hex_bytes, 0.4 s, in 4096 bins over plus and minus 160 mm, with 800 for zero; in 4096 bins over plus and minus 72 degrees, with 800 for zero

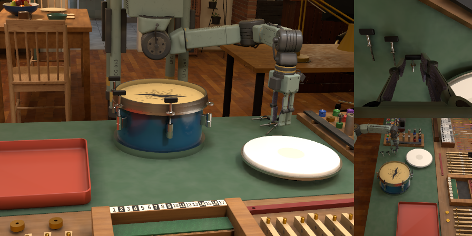R 346 502 1472, 0 100 0, 55 0 -83, 35. Base. Camera 554, 1 33 94, 100 -4 0

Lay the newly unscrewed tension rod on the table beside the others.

86B800942800800800BF2800800800
